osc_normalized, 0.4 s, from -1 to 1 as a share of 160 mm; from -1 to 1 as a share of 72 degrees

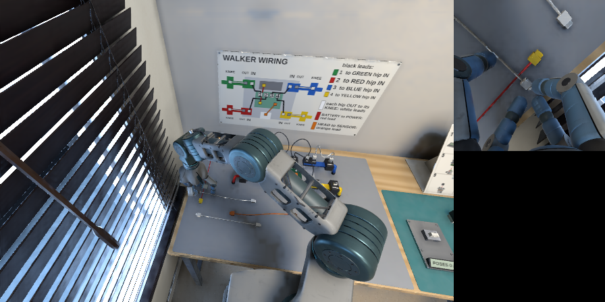R 461 394 40, 0 -1 -100, 1 100 -1, 69, tips 0 -70 158, 18 0 158, 0 18 158, -18 0 158. Base. Camera 17 178 807, 65 13 -75, 19 -98 0

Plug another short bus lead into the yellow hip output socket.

[0.000, -0.036, -0.033, 0.000, 0.000, 0.000, 0.15, 0.000, 0.000, 0.000, 0.000, 0.000, 0.000, 0.000, 0.000, 0.000, 0.000, 0.000, 0.000, 0.000, 0.000, 0.000]
